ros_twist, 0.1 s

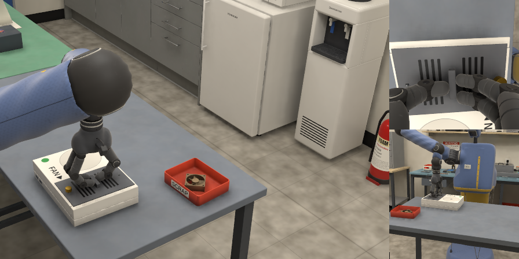R 622 -215 69, -4 -2 -100, -99 15 4, 10, tips 0 -19 159, 15 11 160, -15 15 160. Camera 14 -1387 1020, 55 66 -51, 79 -62 5

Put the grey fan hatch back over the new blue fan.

twist: {linear: {x: 0.004, y: -0.001, z: 0.044}, angular: {x: 0.05, y: -0.13, z: 0.00}}
gripper: {position: 0.016}
thumb: {thumb_x: 0.000, thumb_y: -0.019, thumb_z: 0.003}
index: {index_x: 0.000, index_y: 0.015, index_z: 0.002}
middle: {middle_x: 0.000, middle_y: 0.016, middle_z: 0.002}
